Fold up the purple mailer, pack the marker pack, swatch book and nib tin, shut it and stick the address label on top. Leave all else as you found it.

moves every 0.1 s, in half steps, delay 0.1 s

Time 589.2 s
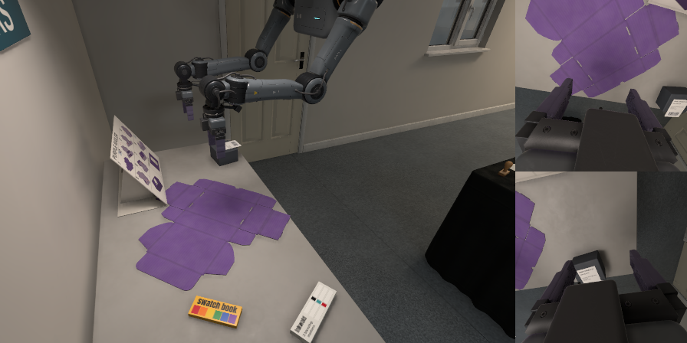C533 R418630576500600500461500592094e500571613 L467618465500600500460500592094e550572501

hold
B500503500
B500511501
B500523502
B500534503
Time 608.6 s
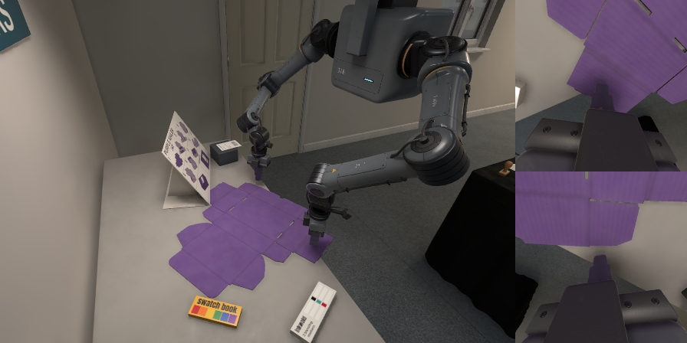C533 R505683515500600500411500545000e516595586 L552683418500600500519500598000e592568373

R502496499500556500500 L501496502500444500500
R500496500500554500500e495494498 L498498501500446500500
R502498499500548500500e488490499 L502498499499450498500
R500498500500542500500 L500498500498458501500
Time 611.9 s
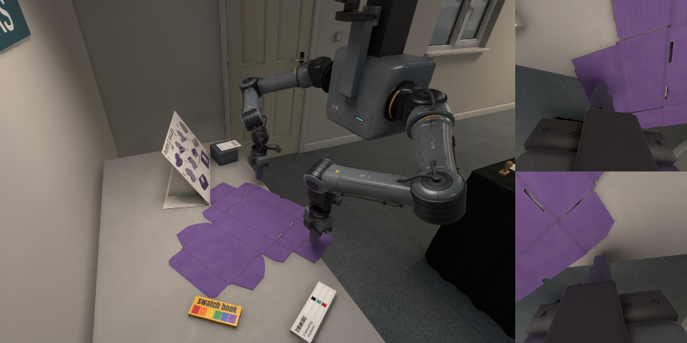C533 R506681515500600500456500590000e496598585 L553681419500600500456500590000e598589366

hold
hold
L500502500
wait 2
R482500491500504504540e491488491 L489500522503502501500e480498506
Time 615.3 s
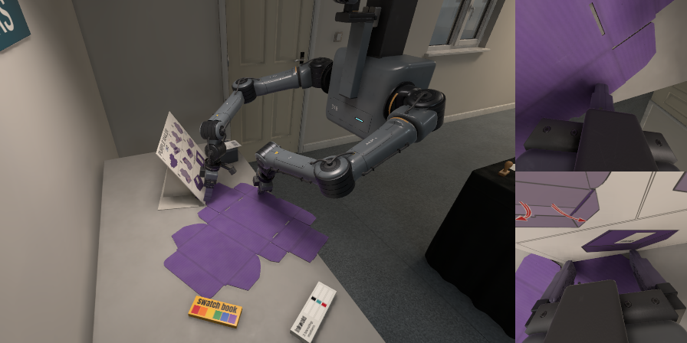C533 R448685491476597496485500599093e488592558 L507687496488591540480459589000e556606409

R446508501
R446508501
R454508502
R462506504
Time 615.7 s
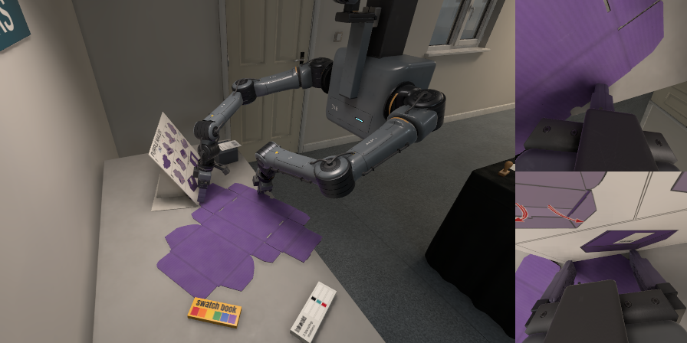C533 R441685490477597496485501599093e488592555 L507687496487591540479459589000e556606409

R511502499499500498500 L496500502501500502510
L496498502500500500505
L498500501
hold
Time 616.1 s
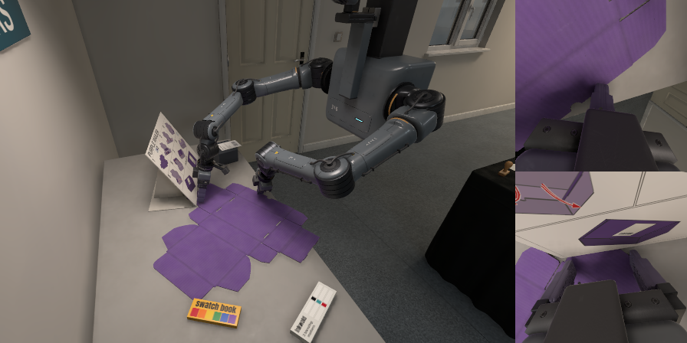C533 R441685490478597495484502599093e488593555 L507687496487591540480458589000e556606409

hold
R502500499
hold
R499500507502500499500
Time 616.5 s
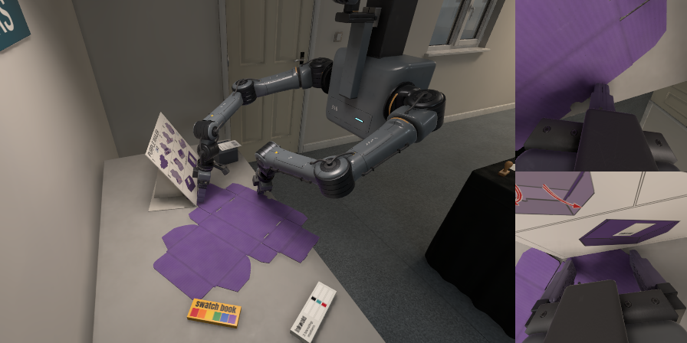C533 R441685490477597495485501599093e488593555 L507687496488591540480458589000e556606409

R502500526502498495500
R502500546503498489500 L499496498
R499504566506498486500 L495484503497502504500
R493506567505498484500 L485472506495504507500
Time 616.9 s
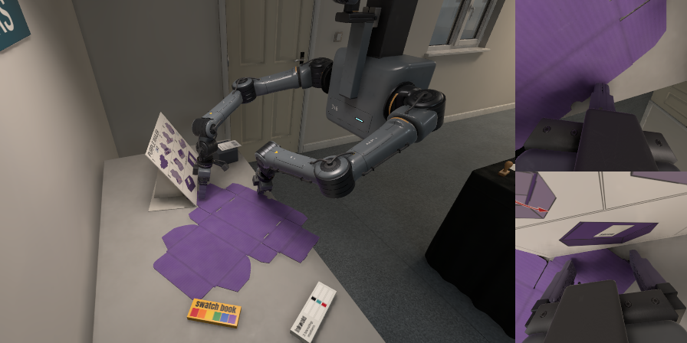C533 R442685497482598497484500599093e488592558 L507686496487591539480459589000e556606409

R489508551502498487500 L466480513490508515500
R487508532502498490500 L451494519484514522500
L447500519482516525500
R498502501 L446500517480516526500
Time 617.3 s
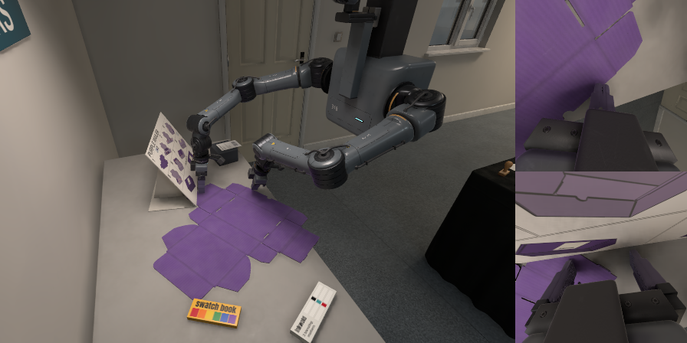C533 R439687507491600499482499598093e488592561 L499683499478592532492465593000e551602414

L446500517479516525500e475476547
L446500522482514525500e478478548
L446500522482514525500
L447500519482516525500
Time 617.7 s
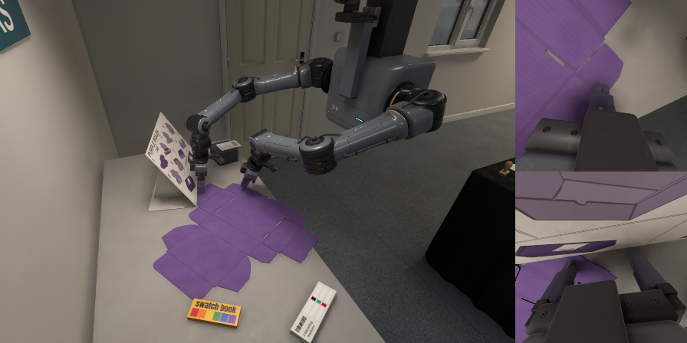C533 R439687507491600499482499598093e488592561 L486683504464590522509480598000e546597424

L447500519482516525500
L449504518481514524500
L457514516485512519500
R501500502 L470526511490508515500
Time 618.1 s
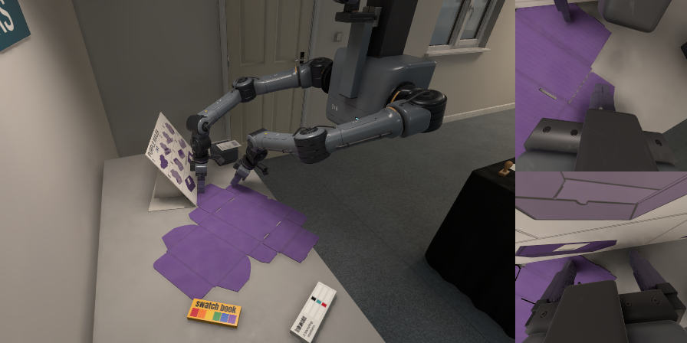C533 R439687507491600499482499598093e488592561 L475684508450585515523496597000e543595435

L487532505495504507500
L498528501
L500526500e502508508
R498500501
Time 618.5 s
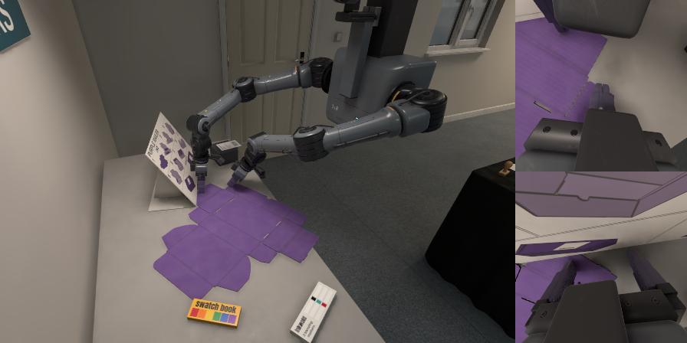C533 R439687507491600499482499598093e488592561 L472686509446583514525501597000e544597439

R492500502
R484498499
R477498503499498503500
R472498506500494504500
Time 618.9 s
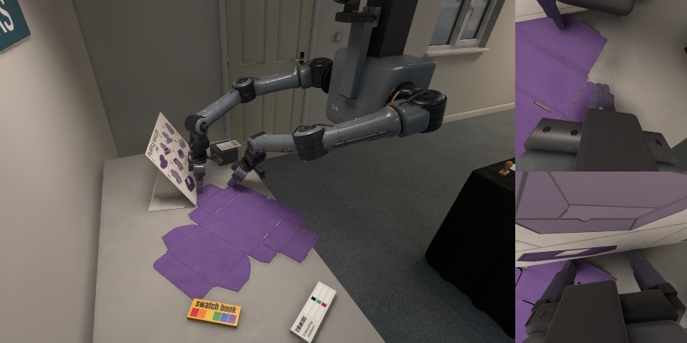C533 R437687507492600499482499598093e488592559 L472686509445583513525501597000e543596440

R469500510498490505500
R468502508497490506500
R469504510497492506500 L515528499500502496500
R471506504498492508500
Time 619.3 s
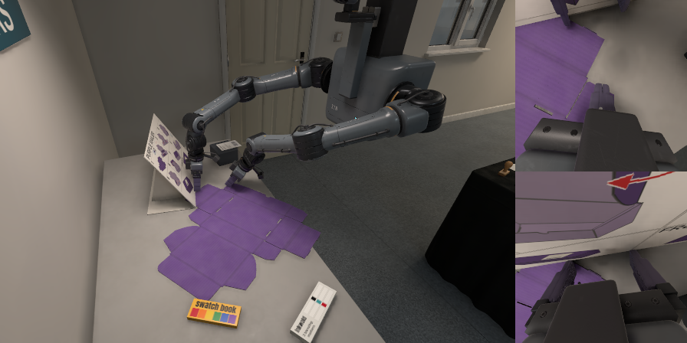C533 R433686510491600498477499597093e488591559 L469686509444581513525501597000e543596440

R475506500
hold
R486508494
hold
hold
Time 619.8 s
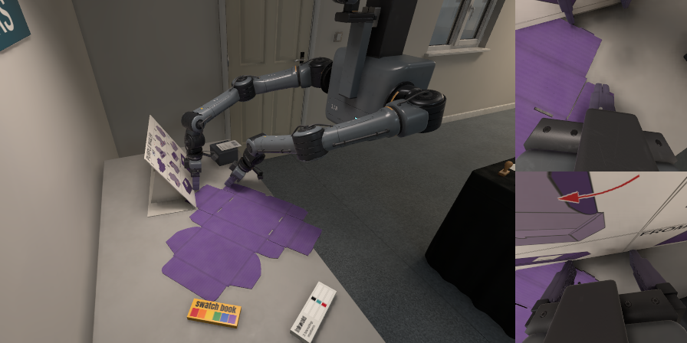C533 R432686511490599498473499596093e488590559 L469686509442581513525501597000e543597440

hold
hold
hold
hold
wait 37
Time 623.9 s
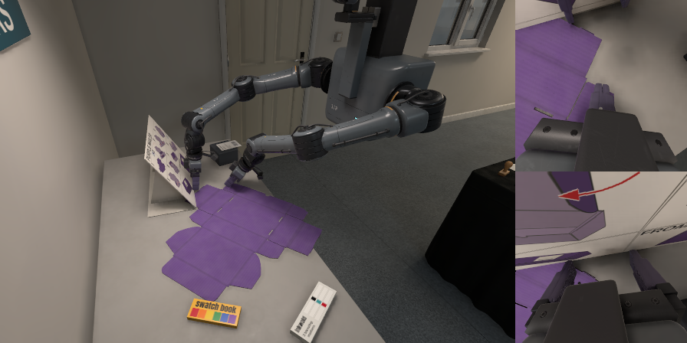C533 R431686510490599497472500596093e488590560 L469686509442581514525501597000e543597440

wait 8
L526530498
L526532498
R486510496
R486510494500502504500
R483508493
R481508490498500505500
hold
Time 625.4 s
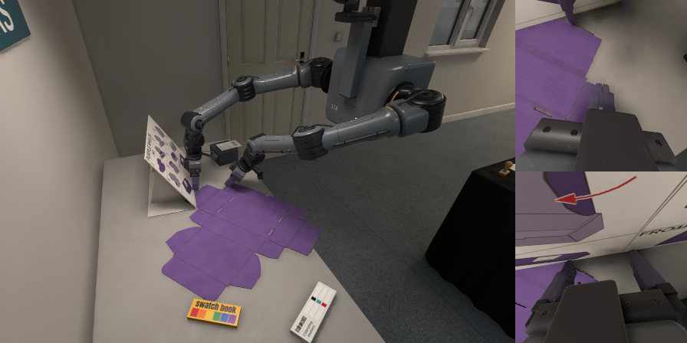C533 R431685511490600498472500596093e488590559 L469686509442580514525501597000e543597440

hold
L527532499
hold
hold
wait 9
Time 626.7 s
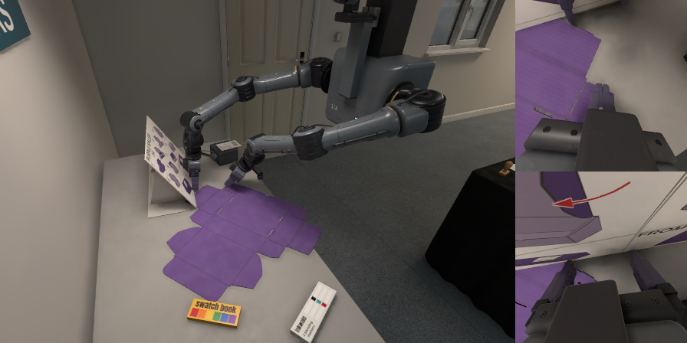C533 R430685510491600497470500596093e488590558 L469686509442580513524501597000e543597440

R486510494499504507500
hold
hold
hold
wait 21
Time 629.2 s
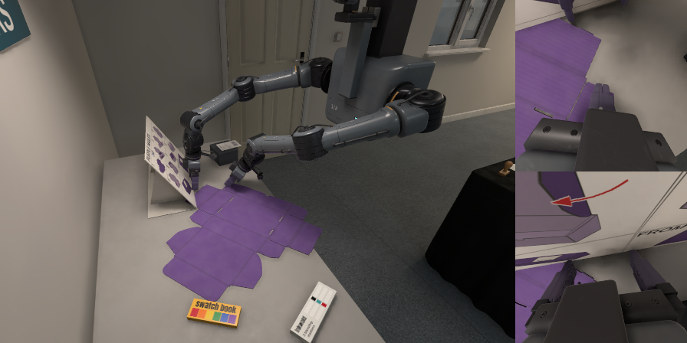C533 R430685510490599497470500595093e488590559 L469686509442580513525501597000e543597440

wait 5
R486510494 L527536499
R485510492501504506500 L527538499e507524505
R483510493e498496483
Re500498487
R480510492499504507500
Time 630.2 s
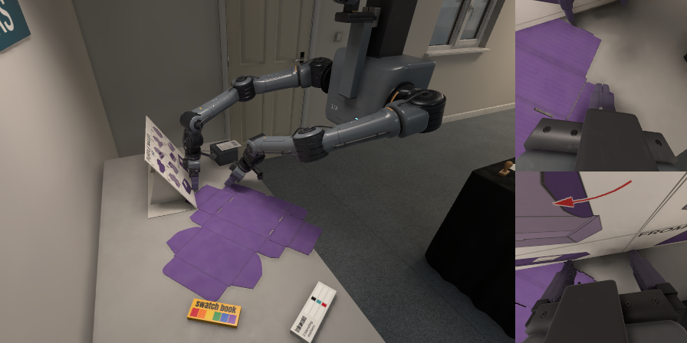C533 R430686510491600497469500595093e487589558 L469686509442580513524501597000e544598439

R480512492
hold
hold
hold
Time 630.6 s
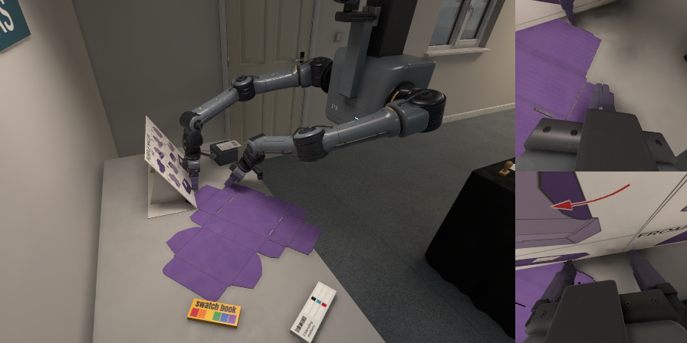C533 R430685511491600497469500595093e488589557 L469686509442580513524502597000e544598439

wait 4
R480510492
hold
hold
R480512492
hold
hold
R480510492
hold
hold
hold
R480512492
hold
hold
hold
R480510492
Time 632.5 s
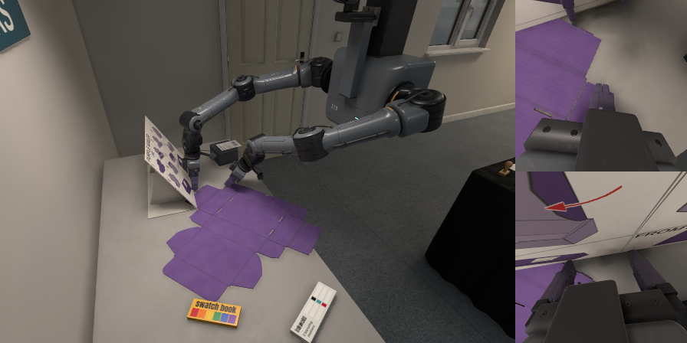C533 R430685511491600497469500595093e488589557 L469686509442580513524502597000e544598439

hold
R480510492500504509500
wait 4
R480512492
hold
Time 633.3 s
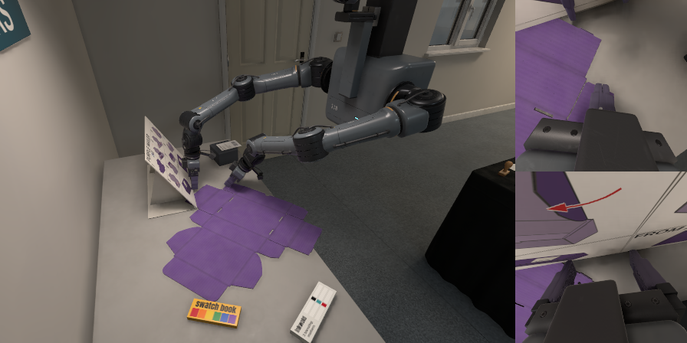C533 R429685511491600497468500595093e487589557 L469686509442580513524502597000e544598439

hold
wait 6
R480510492
hold
hold
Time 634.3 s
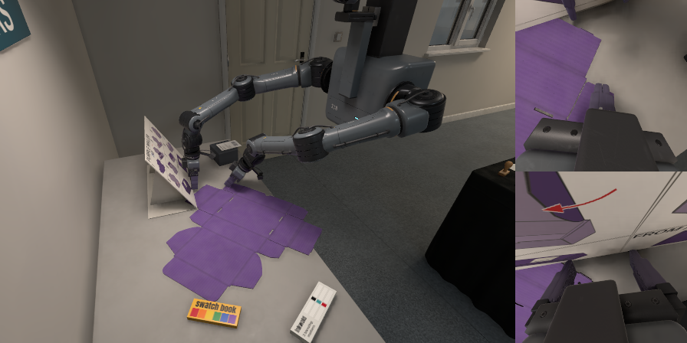C533 R429685511491600497468500595093e487589557 L469686509442580513524502597000e544598439

hold
hold
hold
hold
R480512492
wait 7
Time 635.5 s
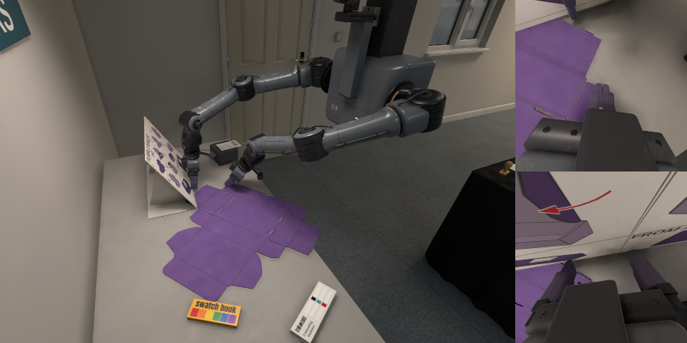C533 R429685511491600497467500595093e487589557 L469686509442580513524502597000e544598439

R480512492499506507500
hold
R481512490500504509500
hold
R481510490
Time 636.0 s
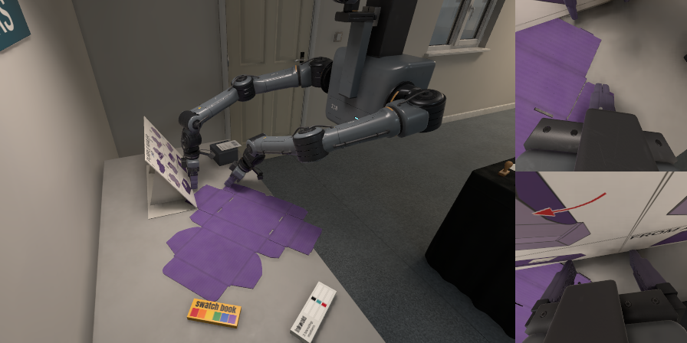C533 R429685512492600497467500594093e487589556 L469686509442580513524502597000e544598439

hold
hold
hold
R482512491
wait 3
R482510491
hold
hold
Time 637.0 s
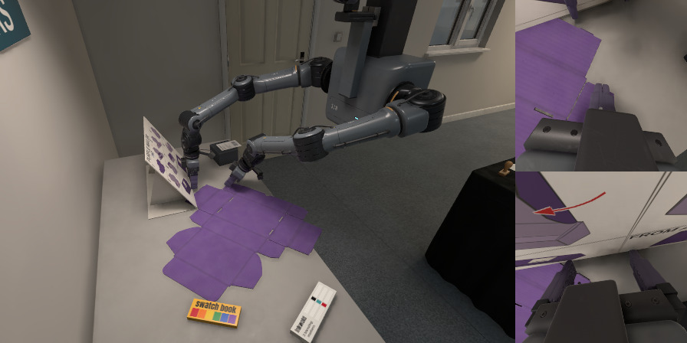C533 R429685512491600497467500594093e487589557 L469686509442580513524502597000e544598439

R482512491
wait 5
R482510491
hold
hold
R482512491500504509500
hold
hold
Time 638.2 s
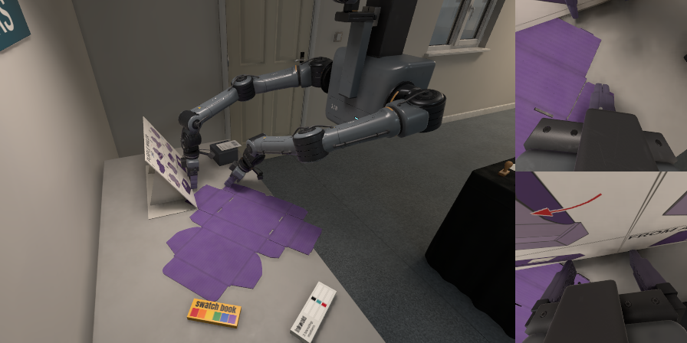C533 R428685512491600497466500594093e487589557 L469686509442580513524502597000e544598439

R481510490498506508500
hold
R482512491
hold
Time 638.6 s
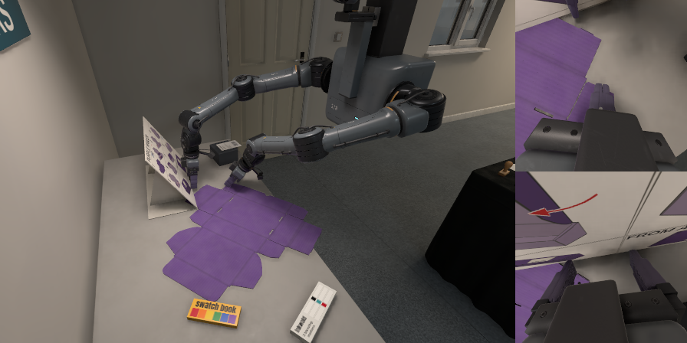C533 R428685512491600497466500594093e487589557 L469686509442580513524502597000e544598439

hold
hold
R482510491
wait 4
R482512491
hold
hold
hold
R482510491
hold
hold
hold
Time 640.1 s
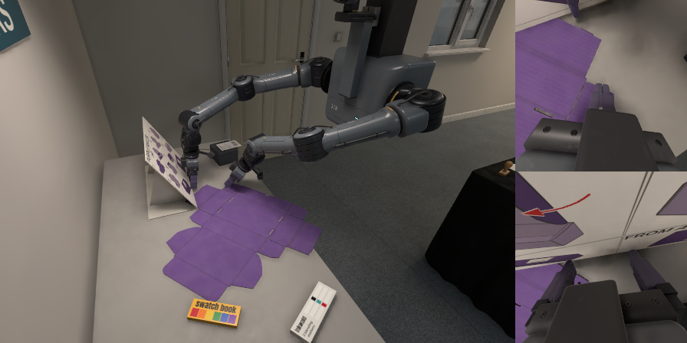C533 R428685512491600496466500594093e487589557 L469686509442580513524502597000e544598439

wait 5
R483512493
hold
R482510491
R482510491
hold
hold
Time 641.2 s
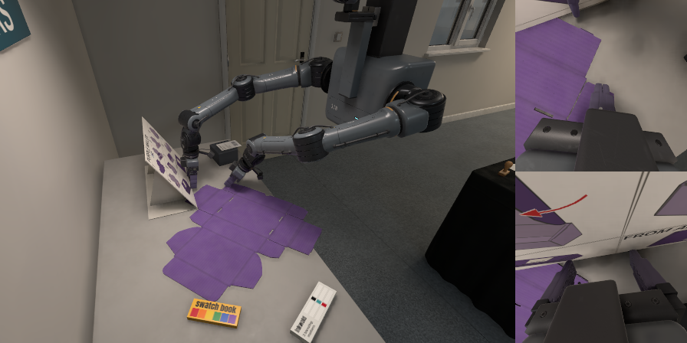C533 R428685513491600496465501594093e487589557 L469686509442580513524502597000e544598439

R482512491502506508500
hold
hold
R481510490
R481510490499506507500
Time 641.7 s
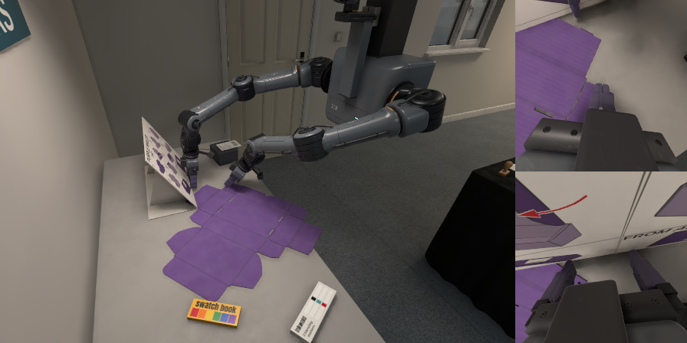C533 R428685513491600497465500594093e487589556 L469686509442580513524502597000e544598439

hold
hold
R483512489
hold
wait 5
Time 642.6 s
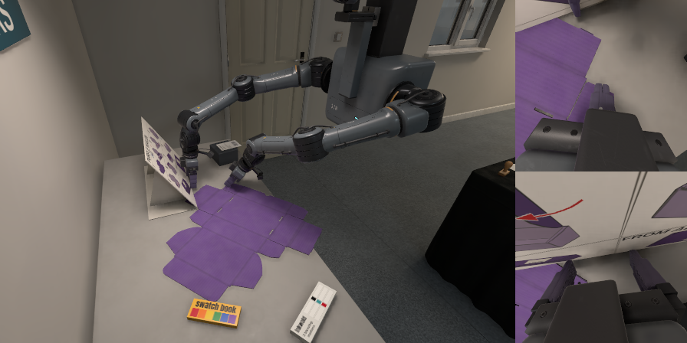C533 R427685513492600497464500593093e487589556 L469686509442580513524502597000e544598439

hold
R483512489500506509500
hold
hold
hold
hold
R483510489
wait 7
R483512489
hold
hold
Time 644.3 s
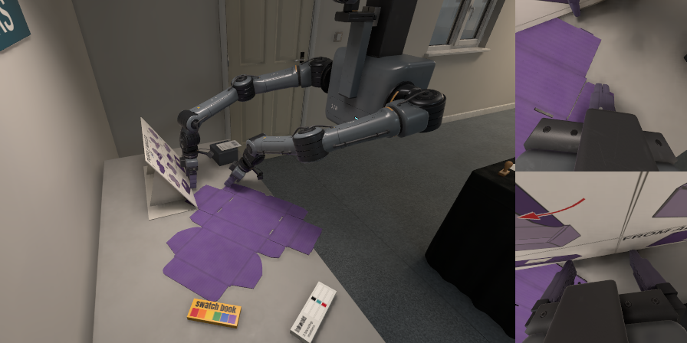C533 R427685513492600497464500593093e487589556 L469686509442580513524502597000e544598439

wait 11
R481510490500508509500
hold
hold
hold
hold
hold
hold
R483512489500508509500
hold
hold
hold
hold
hold
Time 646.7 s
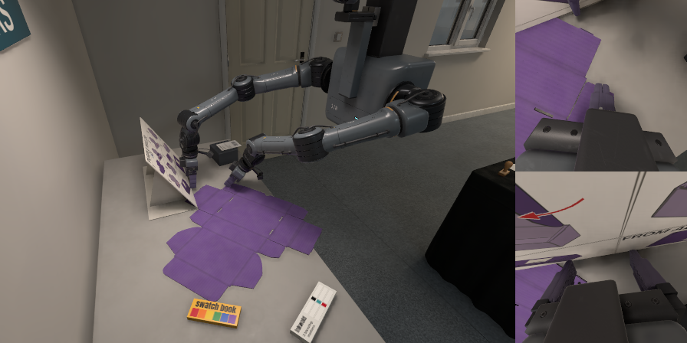C533 R427685512492600496463500593093e487589556 L468686509442580513524502597000e544598439

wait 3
R483512489500506509500
hold
R483510489
hold
hold
R484512491
hold
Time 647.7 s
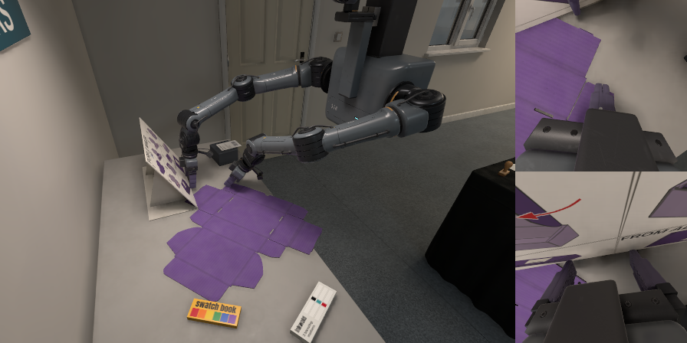C533 R426685513491600496462500593093e487589556 L468686509442580513524502597000e544598439

hold
hold
hold
R485512488
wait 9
R483512489
hold
